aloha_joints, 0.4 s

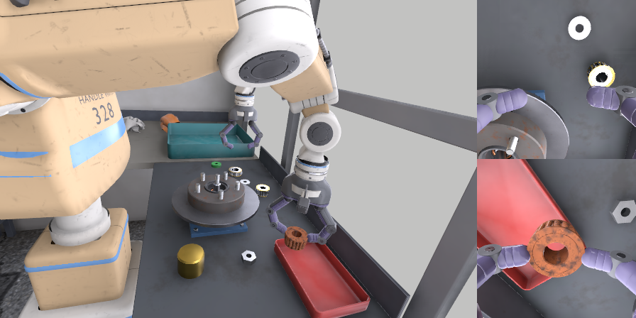R joints 106 13 -123 73 -65 22 6, 475 -208 90, -1 1 -100, -81 59 1, 41, tips 0 -30 130, 0 28 131. L joints 114 11 -117 82 -70 25 -19, 444 162 150, 0 0 -100, 100 0 0, 48, tips 0 33 130, 0 -32 131. Torso joints 487. Base. Camera 233 -570 427, 25 89 -38, 97 -24 8
[1.991, 0.189, -2.046, 1.439, -1.227, 0.435, -0.337, 0.38, 0.000, 0.033, 0.130, 0.000, -0.032, 0.131, 1.854, 0.233, -2.148, 1.273, -1.138, 0.392, 0.112, 0.33, 0.000, -0.030, 0.130, 0.000, 0.028, 0.131, 0.487, 0.000, 0.000, 0.000]

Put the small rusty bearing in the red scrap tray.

[1.991, 0.189, -2.045, 1.440, -1.227, 0.435, -0.337, 0.38, 0.000, 0.033, 0.130, 0.000, -0.032, 0.131, 1.749, 0.225, -2.248, 0.944, -1.106, 0.484, 0.041, 0.20, 0.000, -0.021, 0.127, 0.000, 0.013, 0.125, 0.487, 0.000, 0.000, 0.000]
